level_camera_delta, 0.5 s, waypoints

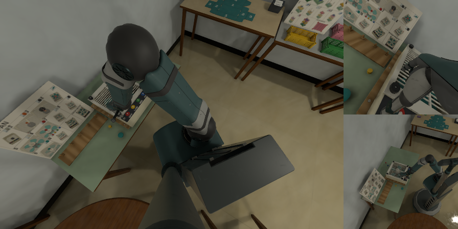R -351 685 272, -9 99 -13, -84 0 54, 70, tips 15 -11 123, 16 105 124, 6 44 77. Base. Camera 1573, 0 93 36, 100 0 0

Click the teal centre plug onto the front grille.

R500501480502493499479t500516502i499484502m500500497 B500500500
